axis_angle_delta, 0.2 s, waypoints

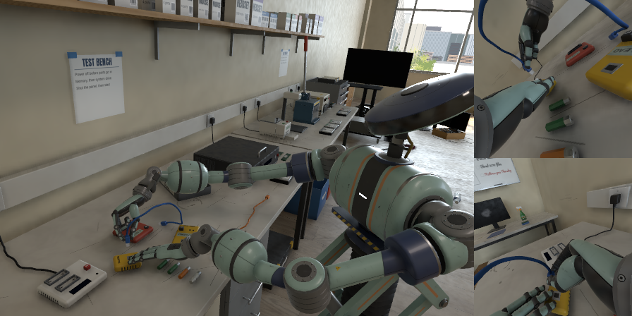R 744 -250 864, -6 73 -68, 100 9 0, 0, tips 15 39 124, 16 60 125, 7 45 62, -10 43 56. L 650 -189 753, 25 -5 -97, -85 46 -24, 27, tips 55 -104 74, 28 -140 100, 5 -151 104, -17 -145 97. Camera 734 639 1460, -32 -88 -35, -95 32 7

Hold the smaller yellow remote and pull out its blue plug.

right position: 0.0 -0.2 2.7; rotation: -0.94 -0.01 -0.34 1.2; gripper: 0.0; thumb: 0.6 3.8 -2.3; index: 0.8 -3.8 -2.3; middle: 0.0 0.0 0.0; ring: 0.0 -0.1 0.0
left position: -1.3 0.9 1.7; rotation: 0.58 0.82 0.01 4.3; gripper: 1.1; thumb: 0.0 0.0 -0.1; index: 0.0 1.3 1.1; middle: 0.2 1.8 1.4; ring: 0.0 0.0 0.0
